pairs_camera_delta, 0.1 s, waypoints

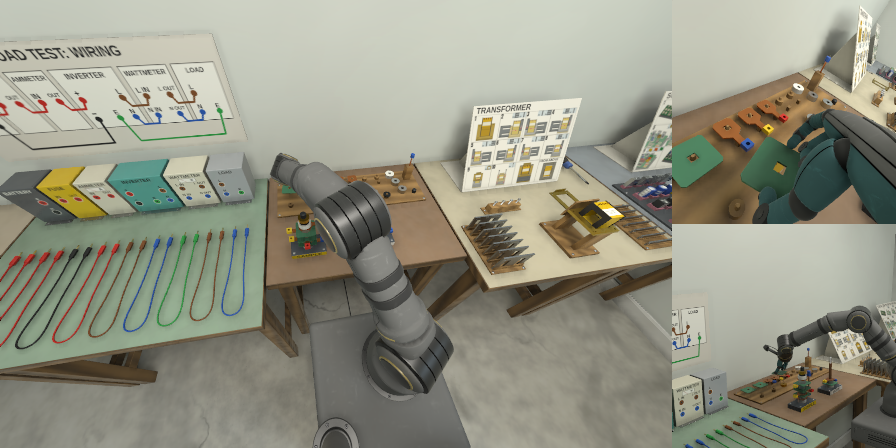R -60 -125 763, -15 28 95, 92 -30 24, 32, tips 13 9 93, 13 70 93, 5 38 53. Base. Head -10 52. Camera 613, 0 -61 -79

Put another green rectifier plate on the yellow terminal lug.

position x=+35 y=-14 z=-46 rotation rx=+0.1 ry=-9.8 rz=-12.6 grip=-16 thumb thumb_x=+0 thumb_y=+5 thumb_z=-1 index index_x=+1 index_y=-6 index_z=-1 middle middle_x=+0 middle_y=+0 middle_z=+0 | base forward=+0 left=+0 turn_left=+0.0
